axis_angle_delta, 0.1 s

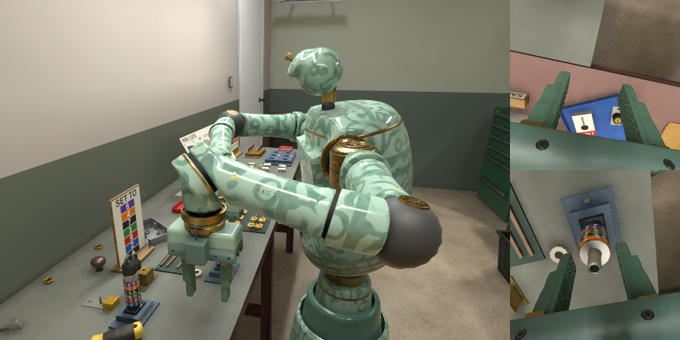R 395 142 108, 0 0 -100, -97 26 0, 42. L 389 472 198, 0 -1 -100, -97 25 0, 50. Base. Camera 319 942 558, -2 -95 -30, -100 2 0

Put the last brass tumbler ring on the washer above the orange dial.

right position: 0.0 0.0 0.3; gripper: 5.0
left position: 1.8 0.7 -0.3; rotation: 0.00 0.00 1.00 16.0; gripper: 3.8
base: 0.0 0.0 0.0
